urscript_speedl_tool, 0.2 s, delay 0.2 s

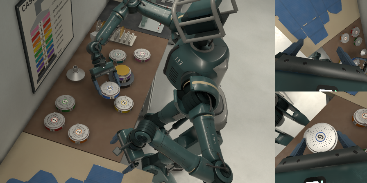R -27 1265 1137, 40 71 -58, -82 0 -57, 96. L 31 1127 679, -36 93 9, -42 -25 87, 110. Base. Camera 2141, 6 74 66, 100 -9 0

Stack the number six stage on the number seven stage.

speedl(in_tool([-0.139, -0.144, -0.141, 0.17, -0.02, -0.18]), a=5) # right
rq_move(51) # right
speedl(in_tool([0.000, 0.000, 0.000, 0.00, 0.00, 0.00]), a=5) # left
rq_move(0) # left
set_base([0.000, 0.000, 0.00])
